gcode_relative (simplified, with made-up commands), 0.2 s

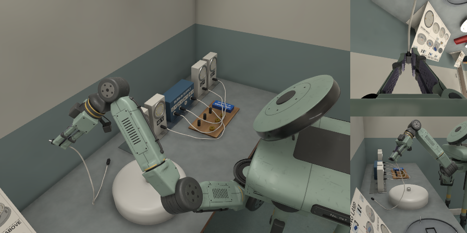R 757 308 400, 62 43 -66, -57 82 0, 13. Base. Camera 120 729 976, 39 -70 -60, -89 -46 -4

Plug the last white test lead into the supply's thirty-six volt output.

G91 G1 X-3.5 Y-26.3 Z-8.6 A-0.5 B0.6 C-1.0 S0.0
